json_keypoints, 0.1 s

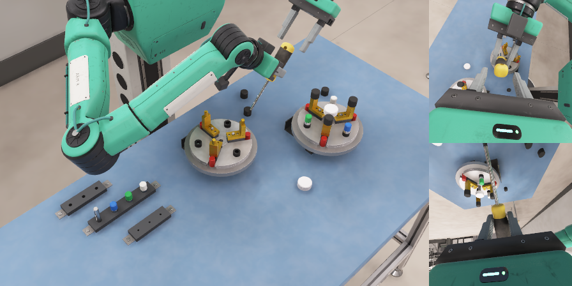R 491 12 288, 0 71 -71, -100 -1 0, 31. L 491 68 345, 2 -69 -73, -99 -12 9, 56. Base. Camera 1135 -741 1116, -50 43 -75, 66 75 0
{"right": {"points": [491.5, -72.7, 372.6, 516.8, 12.3, 287.9, 466.1, 12.0, 287.6]}, "left": {"points": [489.1, 150.4, 432.5, 453.2, 63.5, 348.6, 528.7, 72.6, 341.7]}, "base": [0.0, 0.0, 0.000]}

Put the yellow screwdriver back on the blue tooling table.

{"right": {"points": [493.7, -73.6, 371.4, 503.5, 10.9, 286.1, 483.2, 10.6, 285.9]}, "left": {"points": [488.1, 163.1, 444.7, 451.4, 77.6, 359.9, 526.9, 86.1, 353.0]}, "base": [0.1, -0.2, 0.000]}
